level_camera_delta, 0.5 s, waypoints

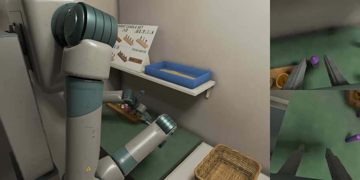R 65 609 649, -18 87 47, 72 -20 66, 59. L 77 640 985, 47 79 41, 65 0 -76, 50. Base. Camera 705, 0 41 91, 100 0 0

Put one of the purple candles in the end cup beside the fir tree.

R500500500500500500500 L502502502500500500494 B500500500
